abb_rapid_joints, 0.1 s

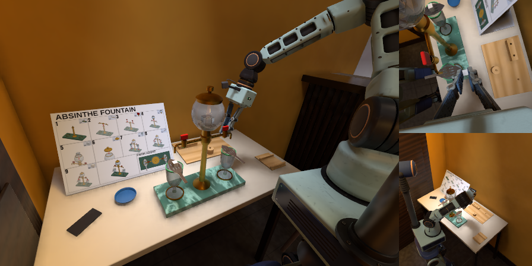R joints 43 44 65 115 -28 45 -68, 440 145 209, -7 33 -94, 98 22 0, 15. Torso joints 392. Base. Camera -164 459 535, 84 -28 -46, -29 -96 6
MoveAbsJ [42.8,44.3,65.1,115.1,-28.2,45.5,-68.4], vmax, fine, tool0;
g_MoveTo 15.2;
Set_torso [392.4];
Set_base [0.0,0.0,0.0];

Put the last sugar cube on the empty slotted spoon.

MoveAbsJ [50.1,42.9,67.0,121.9,-27.9,43.0,-71.6], vmax, fine, tool0;
g_MoveTo 9.8;
